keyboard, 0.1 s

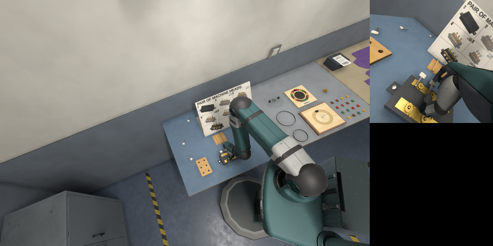R 142 1174 400, -8 99 -8, -36 4 93, 24, tips 17 21 105, 16 75 107, 6 45 63. Base. Camera 1205, -12 87 49, 99 13 0

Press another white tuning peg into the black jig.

> r4 x15
